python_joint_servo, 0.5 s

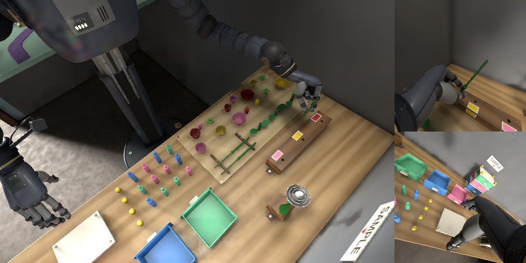R joints 43 82 -63 133 -142 59 -117, 430 -310 214, 0 0 -100, 100 0 0, 96, tips 15 -12 123, 21 106 124, 4 106 125, -13 107 122, -28 104 102. L joints 0 29 12 94 16 -40 64, 578 472 140, 62 -28 -73, -54 -83 -14, 0, tips 15 -37 124, 16 -55 126, 6 -44 67, -10 -41 60, -22 -40 54. Torso joints 820. Base. Camera 772 -32 742, -48 21 -85, 54 84 -10
right.servo_j([0.749, 1.430, -1.108, 2.318, -2.470, 1.027, -2.035])
right.gripper.move(0.096)
right.move_thumb(0.015, -0.012, 0.123)
right.move_index(0.021, 0.106, 0.124)
right.move_middle(0.004, 0.106, 0.125)
right.move_ring(-0.013, 0.107, 0.122)
right.move_little(-0.028, 0.104, 0.102)
left.servo_j([-0.003, 0.509, 0.217, 1.635, 0.285, -0.699, 1.124])
left.gripper.move(0.000)
left.move_thumb(0.015, -0.037, 0.124)
left.move_index(0.016, -0.055, 0.126)
left.move_middle(0.006, -0.044, 0.067)
left.move_ring(-0.010, -0.041, 0.060)
left.move_little(-0.022, -0.040, 0.054)
torso.move(0.820)
base.move(0.000, 0.000, 0.000)

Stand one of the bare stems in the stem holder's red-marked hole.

left.servo_j([0.086, 0.515, 0.281, 1.355, 0.498, -0.448, 1.153])
left.gripper.move(0.001)
left.move_thumb(0.016, -0.043, 0.122)
left.move_index(0.017, -0.048, 0.124)
left.move_little(-0.021, -0.040, 0.054)
